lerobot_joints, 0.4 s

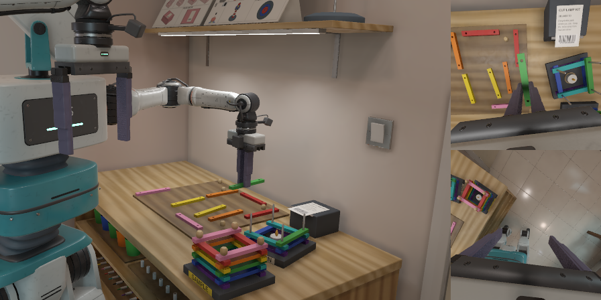R joints 137 31 -99 101 -47 98 -110, 356 -110 406, 0 0 -100, 0 -100 0, 128. L joints 80 98 -81 102 -89 89 75, 329 548 152, 0 1 -100, 94 -34 0, 17. Torso joints 384. Base. Camera 925 -667 572, -47 85 -23, 87 49 3
{"right_j1.pos": 137.4, "right_j2.pos": 30.6, "right_j3.pos": -99.4, "right_j4.pos": 100.7, "right_j5.pos": -47.4, "right_j6.pos": 97.8, "right_j7.pos": -110.2, "right_grip.pos": 100, "left_j1.pos": 80.4, "left_j2.pos": 97.7, "left_j3.pos": -81.1, "left_j4.pos": 102.3, "left_j5.pos": -89.2, "left_j6.pos": 89.3, "left_j7.pos": 74.6, "left_grip.pos": 13, "t1.pos": 383.8, "forward.pos": 0.0, "left.pos": 0.0, "turn_left.pos": 0.0}

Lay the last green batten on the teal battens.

{"right_j1.pos": 137.4, "right_j2.pos": 30.6, "right_j3.pos": -99.4, "right_j4.pos": 100.7, "right_j5.pos": -47.3, "right_j6.pos": 97.8, "right_j7.pos": -110.3, "right_grip.pos": 100, "left_j1.pos": 79.4, "left_j2.pos": 82.5, "left_j3.pos": -79.0, "left_j4.pos": 99.6, "left_j5.pos": -91.4, "left_j6.pos": 90.8, "left_j7.pos": 92.5, "left_grip.pos": 0, "t1.pos": 383.9, "forward.pos": 0.0, "left.pos": 0.0, "turn_left.pos": 0.0}
